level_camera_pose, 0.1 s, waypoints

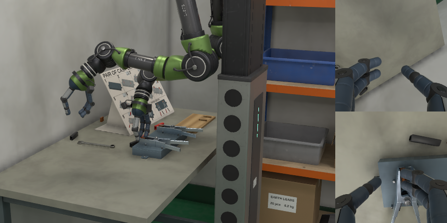R -106 673 1978, 0 100 0, 37 0 93, 32, tips 0 -25 146, 12 24 146, -12 24 147. L -329 528 1818, -25 97 5, -86 -20 -47, 34, tips 0 26 146, 12 -25 147, -12 -25 147. Base. Camera 1549, 0 28 96, 100 0 0
R474668744500600500537500593032t500500500i500500500m500500500 L418632704475597505414480453034t500500500i500500500m500500500 B500500500

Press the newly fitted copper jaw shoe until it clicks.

R473669745500600500541500591033m500501500 L418632704474597505414480453034m500499500 B499500500
